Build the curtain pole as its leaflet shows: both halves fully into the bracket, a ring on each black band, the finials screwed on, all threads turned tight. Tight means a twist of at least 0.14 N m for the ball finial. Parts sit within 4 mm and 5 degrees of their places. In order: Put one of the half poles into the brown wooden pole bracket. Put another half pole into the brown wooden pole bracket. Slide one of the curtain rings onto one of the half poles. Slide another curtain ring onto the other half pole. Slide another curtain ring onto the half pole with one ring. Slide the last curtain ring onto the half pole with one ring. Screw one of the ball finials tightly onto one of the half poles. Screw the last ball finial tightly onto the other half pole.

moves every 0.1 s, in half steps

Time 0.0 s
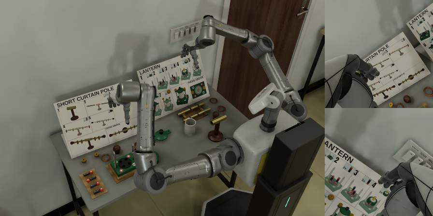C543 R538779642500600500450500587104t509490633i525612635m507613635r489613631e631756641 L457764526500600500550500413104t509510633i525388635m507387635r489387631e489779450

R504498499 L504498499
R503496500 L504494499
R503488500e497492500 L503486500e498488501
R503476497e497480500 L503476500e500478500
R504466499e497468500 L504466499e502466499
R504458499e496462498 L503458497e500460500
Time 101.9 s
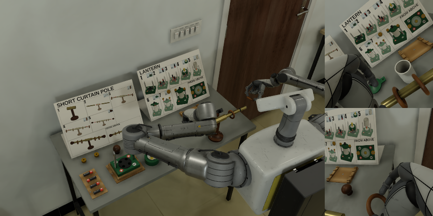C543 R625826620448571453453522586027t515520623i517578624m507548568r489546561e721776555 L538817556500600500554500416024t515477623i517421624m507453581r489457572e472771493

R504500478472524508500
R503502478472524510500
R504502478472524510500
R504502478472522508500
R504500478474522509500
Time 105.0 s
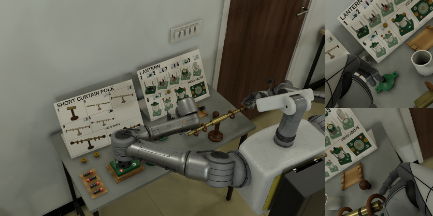C543 R613828603423542452477552582027t515520623i517578623m507548568r489546561e726776550 L516817556501599488547489412066t512489634i525404635m507409635r489457572e462765480

R481500486 L374500502483512495500t501496500i500511500m500505500e466456431
R488500490 L372506501482514497500t501496500i500505500m500504500e475458444
R494500494 L372514501482514497500i500505500e482470455
L374524502485512495500t500497500i500501500m500503500r500500499e489484467
L376532502485512495500t500501500m500501500
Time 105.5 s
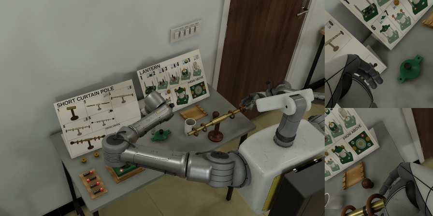C543 R611828602423542452477552582027t515520623i517578623m507548568r489546561e725777550 L483822557503596472536473411054t513484634i525413635m507415635r489457571e456756466

L379540501485514495500t500498500i500501500m500501500
L381546500487514496500t500500501m500499500
L387548501487512496500t500499500
L396548500489512497500
L410542500490512497500
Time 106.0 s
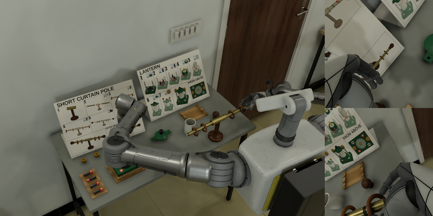C543 R611828602423542452477552582027t515520623i517578623m507548568r489546561e725777550 L454833557504591459523460411053t513484634i525414635m507414635r489457571e456758467

L425534498492508500500
L444526500494506500500
L460518500496506499500
L477510499498504499500
hold
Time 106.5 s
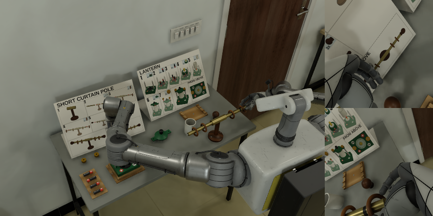C543 R611828602423542452477552582027t515520623i517578623m507548568r489546561e725777550 L442839557504589455518455412053t513484634i525414635m507414635r489457571e459762472

L499500498499500502500
L502498499
hold
R501498498t501505499i501494498 L501504496
Rt500501500i500500501 L502518488
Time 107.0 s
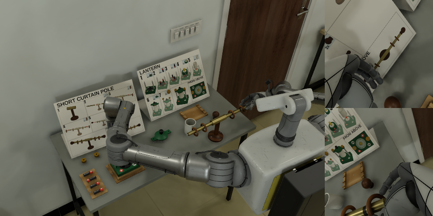C543 R611828602423542452477552582027t515520623i517578623m507548568r489546561e725777550 L442840557503589455518455413053t513484634i525414635m507414635r489457571e459762472

Rt500499500i500501500 L502530480e499512498
L501538477e499514496
R504498499t500498500i500502499 L501538477
R510496503t499496503i499506502m500499505r500498504 L502534480
R515496507t498493505i499509506m500498508r500497507 L501524484
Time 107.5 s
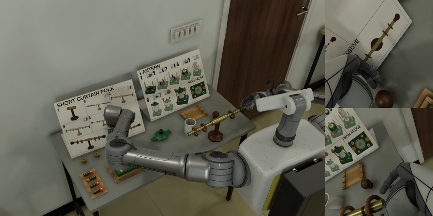C543 R612828603423542452477552582032t514517624i516582624m507547571r489545563e725776550 L442849552503589455518455413053t513484634i525414635m507414635r489457571e458765469

R517496507t498493506i499509507m500498508r500497507 L502518488
R513496506t498493504m500500507r500499506 L500510492
Rt500499501r500500504
Rm500501503
hold
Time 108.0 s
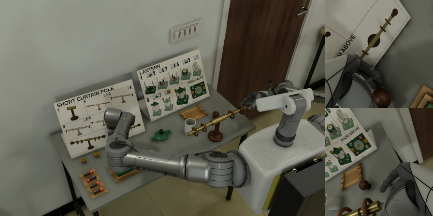C543 R614828604423542452477552582040t513512629i516590630m507547580r489543571e726775550 L442851551503589455518455413053t513484634i525414635m507414635r489457571e458767468

Rr500500501
hold
hold
hold
hold
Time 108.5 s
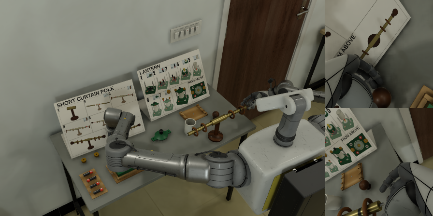C543 R614828604423542452477552582040t513512629i516590630m507547580r489543571e726775550 L442851551503589455518455413053t513484634i525414635m507414635r489457571e458767468

hold
hold
hold
hold
hold
